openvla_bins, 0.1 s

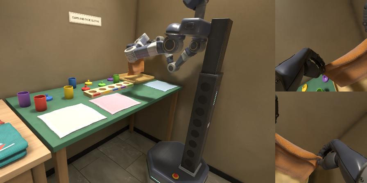R 56 -400 1620, -35 81 48, -69 -57 44, 5, tips 15 37 124, 21 56 125, 4 56 126, -13 50 122, -28 52 109. L -73 -358 1469, -30 79 54, 70 57 -44, 4, tips 15 -37 125, 21 -56 126, 4 -56 125, -13 -50 122, -27 -52 109. Base. Camera 417, 7 -94 -33

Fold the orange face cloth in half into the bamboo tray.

128 128 128 128 128 128 2 128 128 128 128 128 128 128 128 128 128 128 128 128 128 128 128 128 128 128 128 128 4 128 128 128 128 128 128 128 128 128 128 128 128 128 128 128 132 127 128
